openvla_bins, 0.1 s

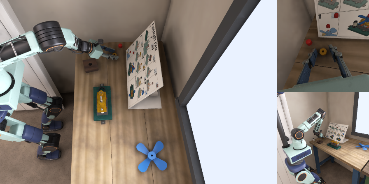R -160 -244 1289, 64 3 77, 44 81 -40, 49. Base. Camera 1058, 8 -47 -88

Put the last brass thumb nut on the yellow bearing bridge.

128 128 128 128 128 128 22 128 128 128
